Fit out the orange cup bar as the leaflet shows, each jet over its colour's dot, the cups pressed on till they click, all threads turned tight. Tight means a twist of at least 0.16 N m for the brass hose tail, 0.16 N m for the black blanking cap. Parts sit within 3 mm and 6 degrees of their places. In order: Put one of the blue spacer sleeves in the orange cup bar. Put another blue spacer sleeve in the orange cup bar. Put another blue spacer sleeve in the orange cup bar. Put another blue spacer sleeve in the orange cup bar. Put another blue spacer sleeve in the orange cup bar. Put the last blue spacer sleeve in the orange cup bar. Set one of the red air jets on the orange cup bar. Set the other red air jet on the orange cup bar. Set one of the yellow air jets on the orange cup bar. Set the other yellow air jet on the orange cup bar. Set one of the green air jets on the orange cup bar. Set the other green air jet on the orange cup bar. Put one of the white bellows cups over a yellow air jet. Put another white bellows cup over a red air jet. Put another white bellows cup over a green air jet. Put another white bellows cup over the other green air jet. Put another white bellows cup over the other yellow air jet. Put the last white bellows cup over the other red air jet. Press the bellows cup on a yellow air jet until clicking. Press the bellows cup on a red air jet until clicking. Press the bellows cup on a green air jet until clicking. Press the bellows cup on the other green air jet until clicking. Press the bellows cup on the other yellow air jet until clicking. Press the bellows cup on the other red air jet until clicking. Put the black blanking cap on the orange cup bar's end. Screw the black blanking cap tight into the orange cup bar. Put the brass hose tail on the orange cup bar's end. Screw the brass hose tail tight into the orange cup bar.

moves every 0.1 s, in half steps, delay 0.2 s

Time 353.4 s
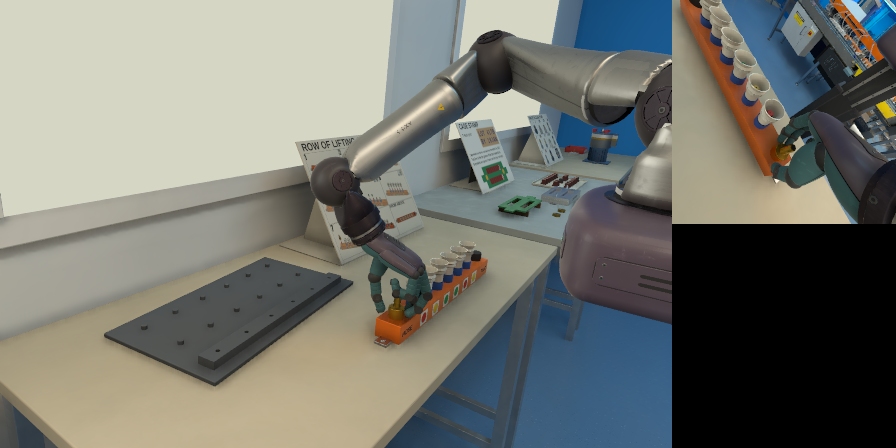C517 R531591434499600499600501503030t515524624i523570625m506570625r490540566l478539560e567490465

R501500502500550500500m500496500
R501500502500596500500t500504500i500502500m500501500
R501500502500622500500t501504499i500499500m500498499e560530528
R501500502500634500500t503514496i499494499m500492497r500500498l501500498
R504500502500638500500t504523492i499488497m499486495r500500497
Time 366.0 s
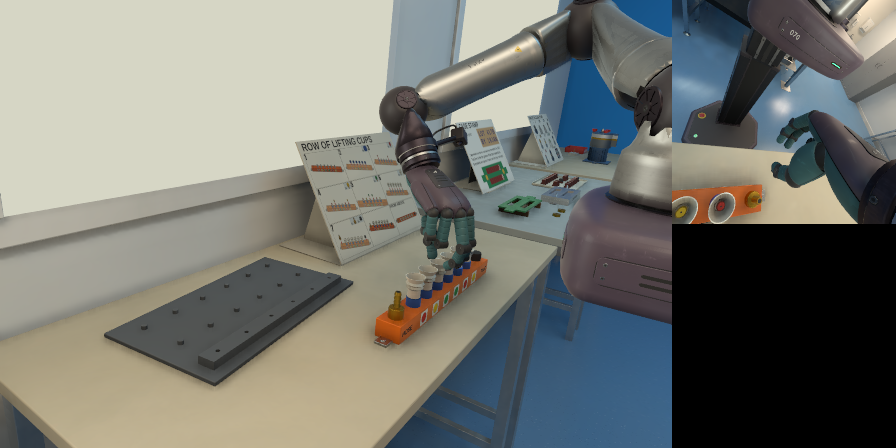C517 R546564424500600500550500414029t514525624i524569625m506569625r490541566l478539560e605475468

R500500497
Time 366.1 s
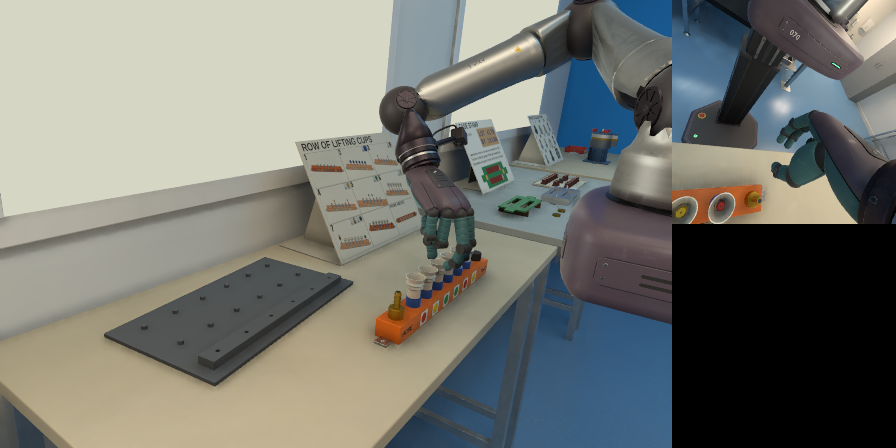C517 R546564424500600500550500414029t514525624i524569625m506569625r490541566l478539560e605475468

done
